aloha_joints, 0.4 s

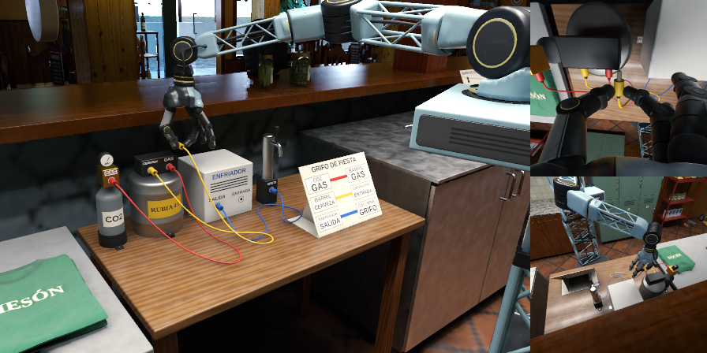R joints 28 86 72 66 105 -72 -34, 916 56 303, 2 9 -100, -36 -93 -9, 12, tips 0 -18 176, 30 96 176, 0 17 177, -30 95 176. Torso joints 779. Base. Camera -37 1040 716, 51 -78 -36, -83 -55 3
[0.485, 1.496, 1.264, 1.147, 1.828, -1.255, -0.590, 0.08, 0.000, -0.018, 0.176, 0.030, 0.096, 0.176, 0.000, 0.017, 0.177, -0.030, 0.095, 0.176, 0.779, 0.000, 0.000, 0.000]

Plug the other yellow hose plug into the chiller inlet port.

[0.406, 1.555, 1.257, 0.934, 1.827, -1.258, -0.713, 0.00, 0.000, -0.011, 0.173, 0.030, 0.095, 0.176, 0.000, 0.006, 0.174, -0.030, 0.095, 0.176, 0.779, 0.000, 0.000, 0.000]
